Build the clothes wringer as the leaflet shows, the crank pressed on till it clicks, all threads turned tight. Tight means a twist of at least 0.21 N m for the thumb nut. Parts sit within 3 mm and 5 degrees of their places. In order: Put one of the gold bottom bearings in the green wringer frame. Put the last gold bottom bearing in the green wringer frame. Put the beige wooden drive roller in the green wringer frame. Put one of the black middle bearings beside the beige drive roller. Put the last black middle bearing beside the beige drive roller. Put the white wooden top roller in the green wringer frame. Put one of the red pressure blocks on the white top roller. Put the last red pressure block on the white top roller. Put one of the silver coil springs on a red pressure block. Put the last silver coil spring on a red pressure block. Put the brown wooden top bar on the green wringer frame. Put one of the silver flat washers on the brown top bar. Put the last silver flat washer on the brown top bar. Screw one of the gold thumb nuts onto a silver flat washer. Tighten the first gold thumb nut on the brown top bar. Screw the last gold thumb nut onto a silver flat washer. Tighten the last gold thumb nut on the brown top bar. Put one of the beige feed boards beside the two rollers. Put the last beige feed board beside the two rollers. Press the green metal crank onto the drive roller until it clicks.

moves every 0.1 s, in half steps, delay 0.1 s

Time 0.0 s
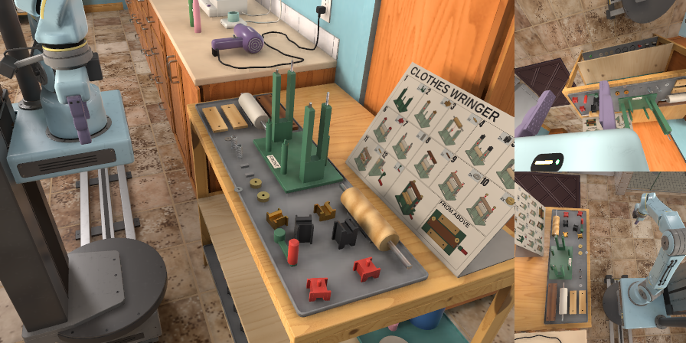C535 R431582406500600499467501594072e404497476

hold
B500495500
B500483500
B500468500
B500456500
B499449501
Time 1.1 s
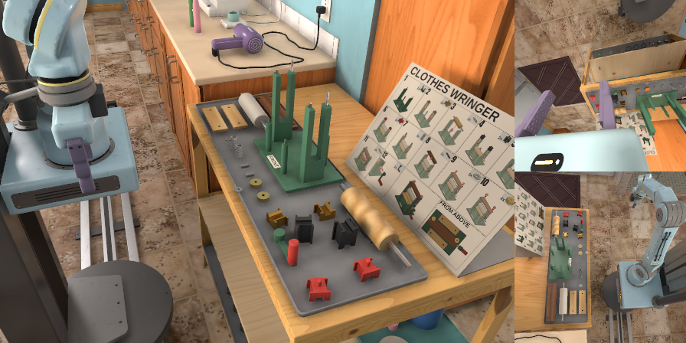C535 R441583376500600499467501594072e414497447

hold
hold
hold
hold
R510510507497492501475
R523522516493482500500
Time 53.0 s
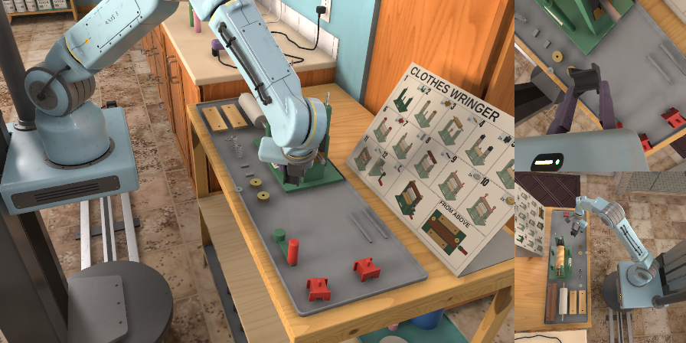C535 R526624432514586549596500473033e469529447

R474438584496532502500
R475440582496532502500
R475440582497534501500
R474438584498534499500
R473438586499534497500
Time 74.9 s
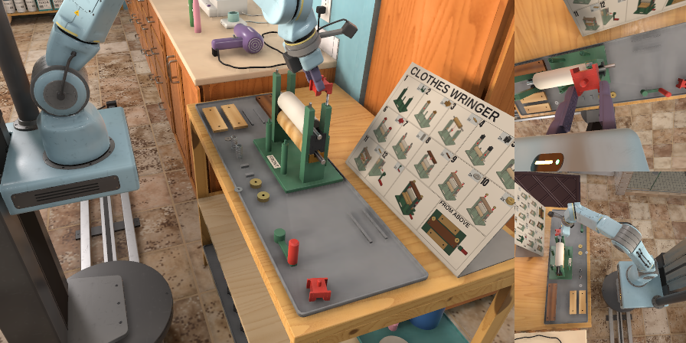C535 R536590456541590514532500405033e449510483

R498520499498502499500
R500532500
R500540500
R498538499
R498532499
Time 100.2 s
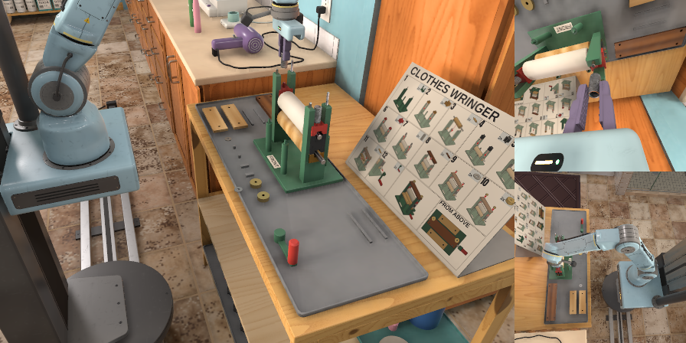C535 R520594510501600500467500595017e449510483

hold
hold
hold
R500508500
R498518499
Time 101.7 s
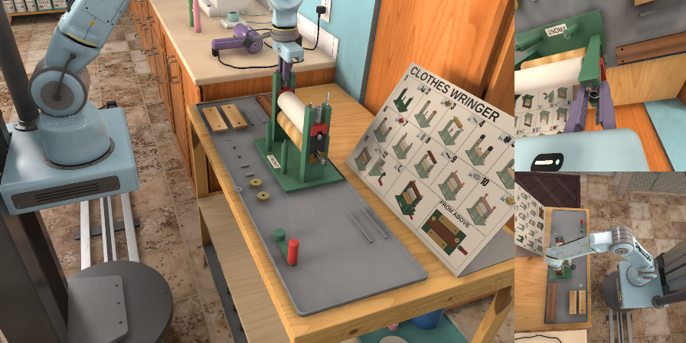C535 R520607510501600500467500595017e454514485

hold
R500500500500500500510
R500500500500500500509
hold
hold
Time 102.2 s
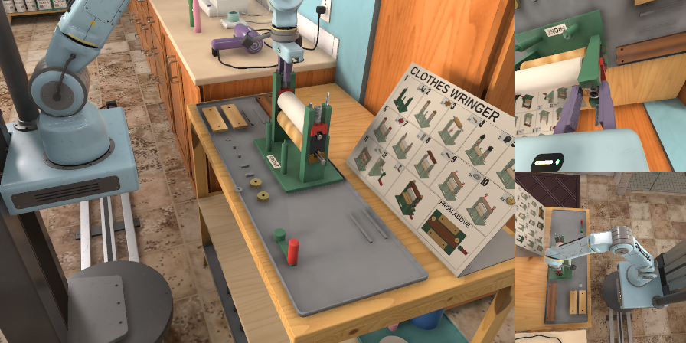C535 R520607510501600500467500595026e454514485

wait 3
R499500502
R498492503
R499462504
R496432509500506500540
R485438533500520500500
R472464559500536500500
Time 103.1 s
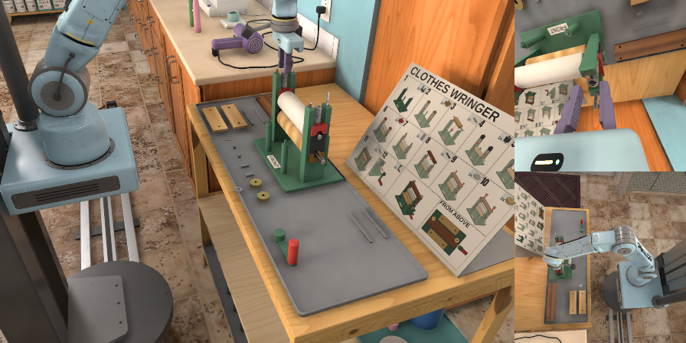C535 R520599511501600500469500595028e451512485

R470494576500548500500
R474514581500556500500
R488544574500560500500
R505568561500560500500
R517584553500560500500
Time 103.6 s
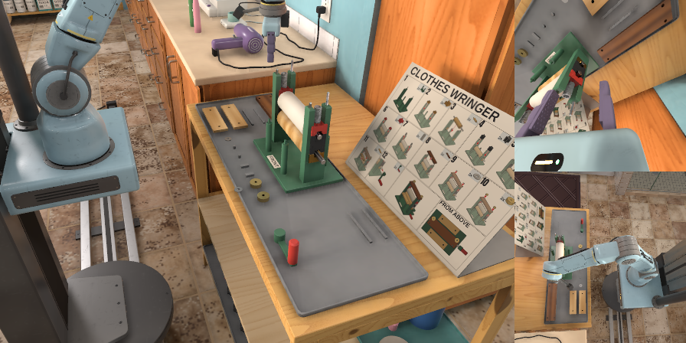C535 R513599530501600500514500599066e447513496

R525588548500558500500
R526592547500558500500
R525592546500560500500
R525592546501560498500
R527592545501558498500
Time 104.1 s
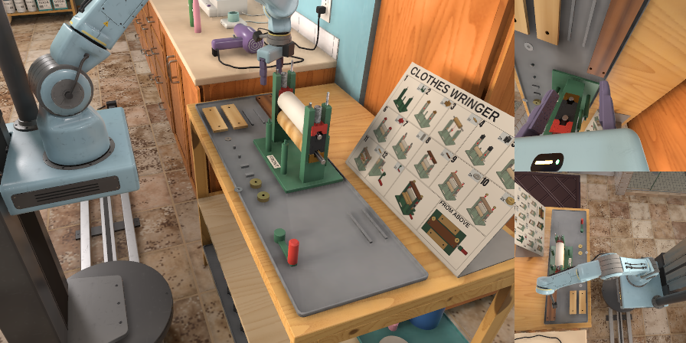C535 R519623544501600499565500576066e457528513

R526590544500556500500
R524582540500552500500
R517560528501538498500
R512538518501524498500
R506516509
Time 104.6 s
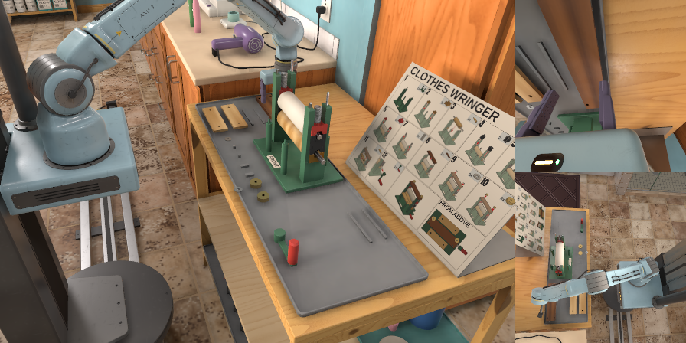C535 R526645554501600499593500538066e464548526

R501504503
hold
hold
R498518499502500501500
R497532498
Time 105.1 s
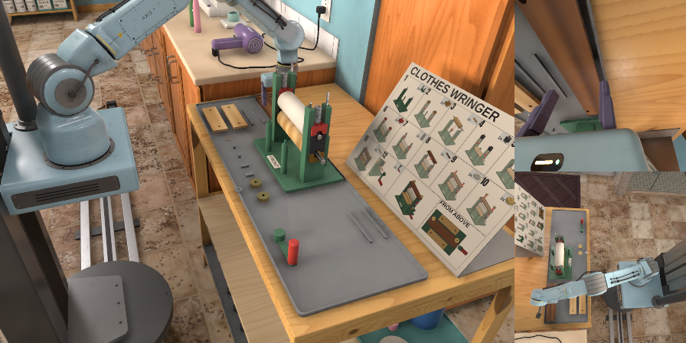C535 R526647556501600499594499533066e465550527

R498534499
R498524499
R492514497
R489504495
R488500497
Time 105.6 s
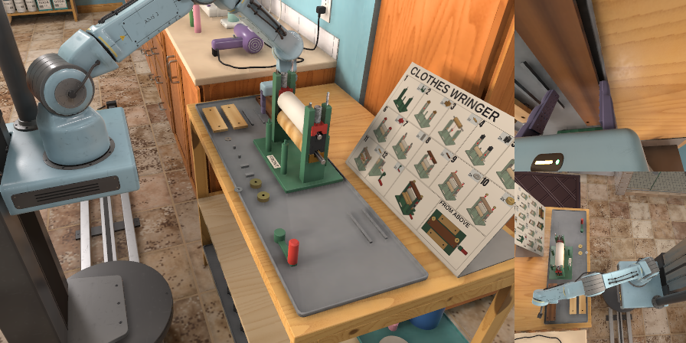C535 R525654555501600500594499533066e466554528

R488502497
R492506497
R500508500500500500481
R500508500
hold
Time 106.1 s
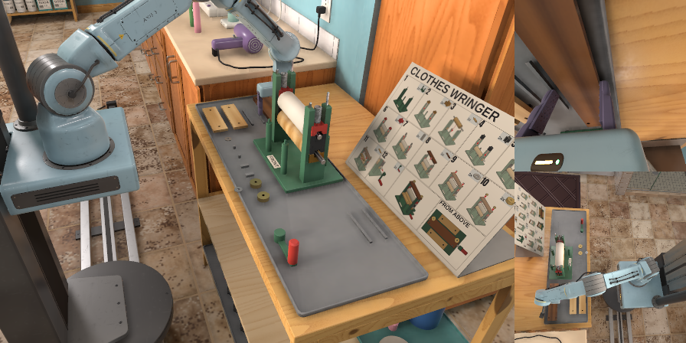C535 R523655554501600500594499533064e465552528

hold
hold
R500482500
R498462499
R496436495
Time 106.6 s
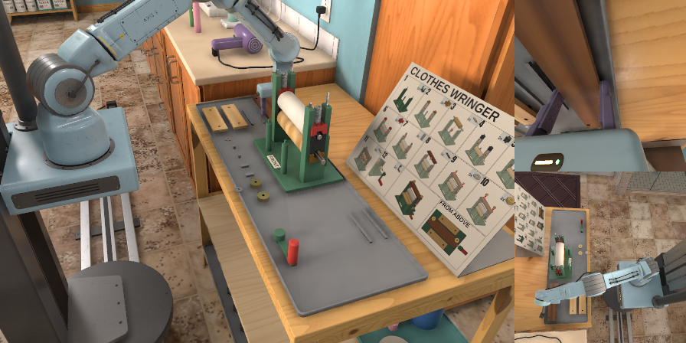C535 R523654554501600500594499533055e465552528

R497416491
R495402487
R492398483
R491396482
R491394482
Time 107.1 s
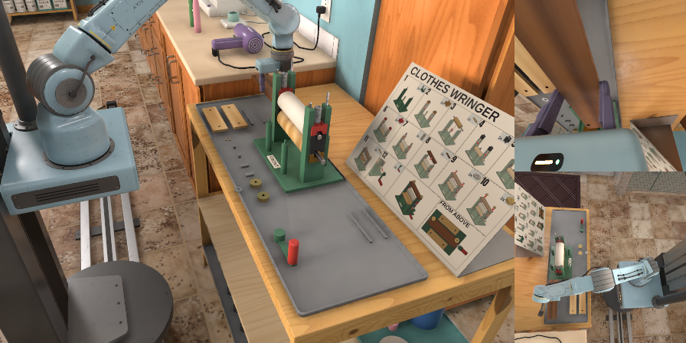C535 R522632552501600500594499533055e458537523

R491396482e472444466
R492398480
R494402477
R495406475
R503424461
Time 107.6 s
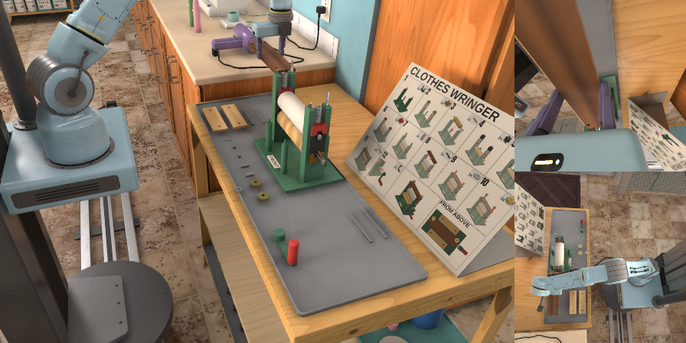C535 R519603546501600500594499533055e450522514

R511444445
R522468425
R528486413
R533496404
R536498401
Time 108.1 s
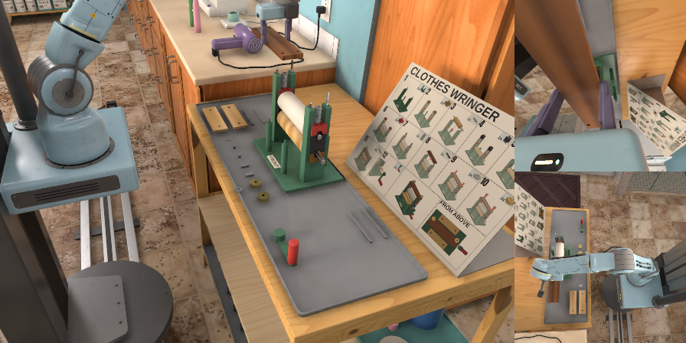C535 R523590529501600500594499533055e448516504

R536500401
R533500402
R534500400
R532500403
R522502414
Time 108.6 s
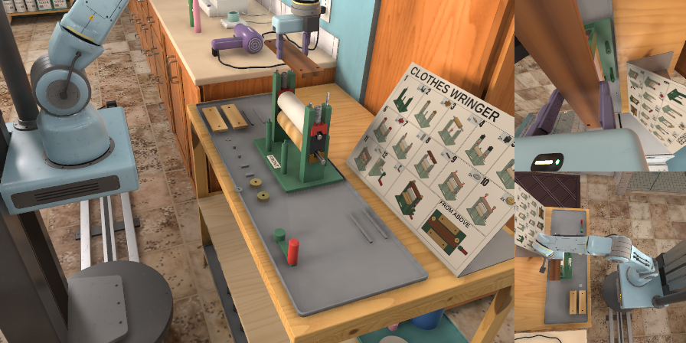C535 R533590502501600500594499533055e454516493

R512504426
R503504456
R500500486
hold
hold
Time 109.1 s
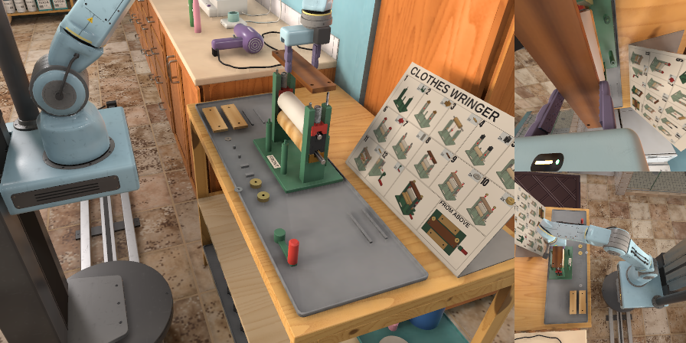C535 R536591486501600500594499533055e457517487

R502502501
R502504501
R500506500
R500508500501500498500
R500510500
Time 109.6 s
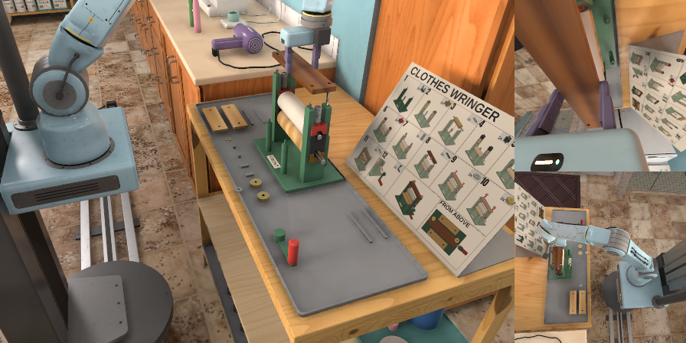C535 R536592487501600500594499533055e457517487

R500510500
R499510502
R499510502
R500506500
R500502500
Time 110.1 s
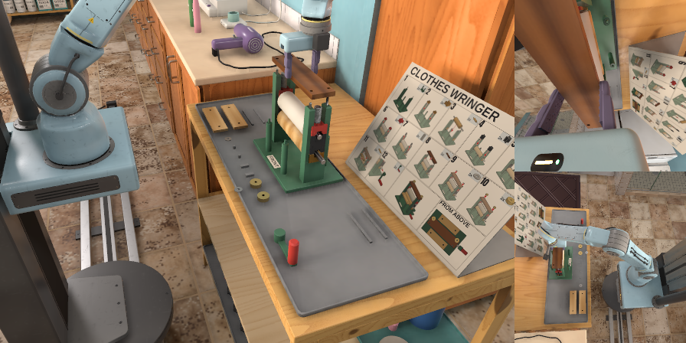C535 R536595487502600500594498533055e458517487

R500500500
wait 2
R500506500
R500514500
R500520500
R500520500
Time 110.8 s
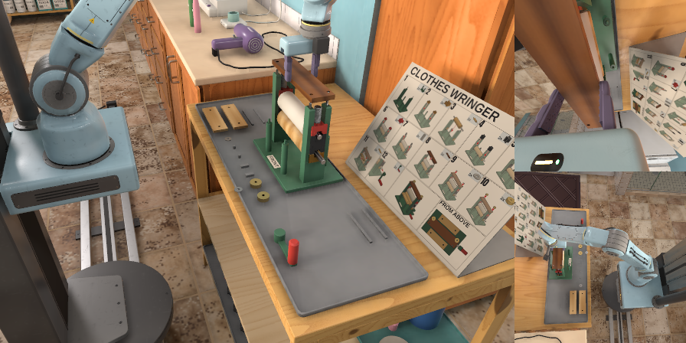C535 R536597487502600500594498533055e458518487

R500518500
R500514500
R500510500
R500506500
hold
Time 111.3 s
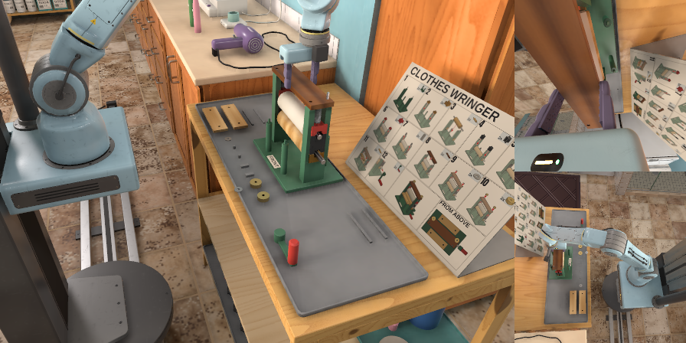C535 R536601487502600500594498533055e460519487

hold
R500500500498500499511
hold
hold
hold
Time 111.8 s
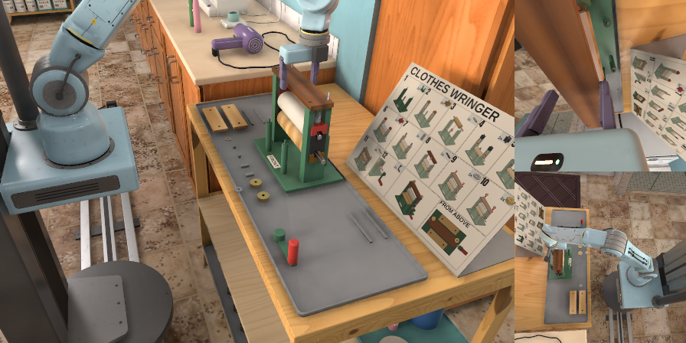C535 R536601487502600500594498533066e460519488

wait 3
R502498501
R503490502
R493466507500502500500
R474444514500506500464
R439458529500512500500
R415486544500516500500
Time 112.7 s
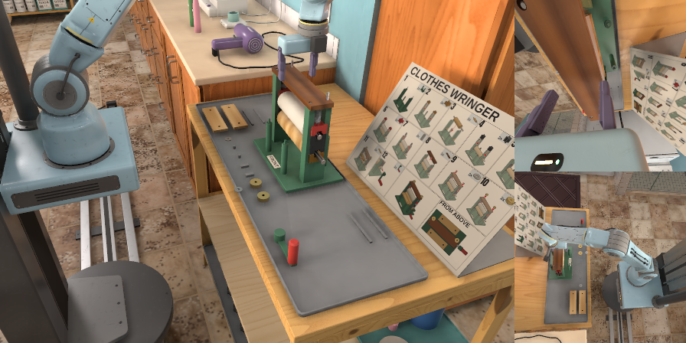C535 R534595488502600500595498531066e456516488

R407508548500518500500
R412522544499518502500
R426544537501518503500
R437564532502518501500
R446582526500518500500
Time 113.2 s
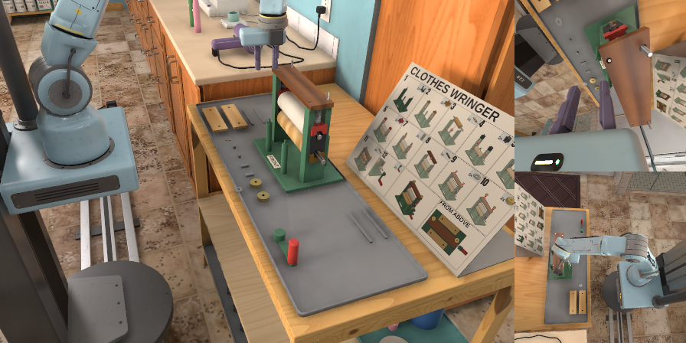C535 R511598500502600500599498515030e440507493

R453594523499518502500
R457598521501518503500
R457598521502518501500
R454598522500518500500
R455598523500518500500
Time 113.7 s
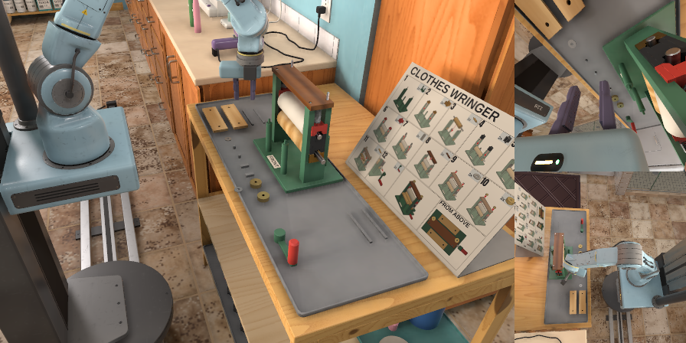C535 R498623506501600500600499497030e443511501

R457596521500518500500
R460588519500516500500
R468566515500512500500
R480540508
R492518504502502501500
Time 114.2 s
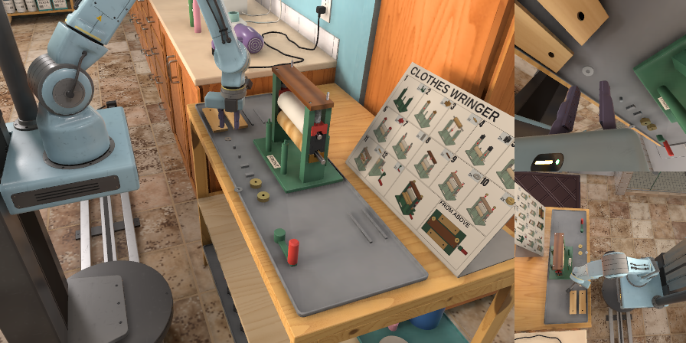C535 R487647512501600499598499482030e453522510

R499506502
hold
R499500502500500500500
R500502500
R498516499
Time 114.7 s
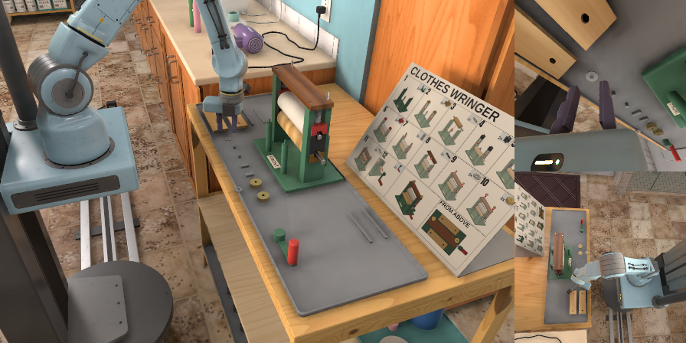C535 R486650512501600500598499481030e454524510

R497530501
R497528501
R497520501
R500512500
R500508500500500500481
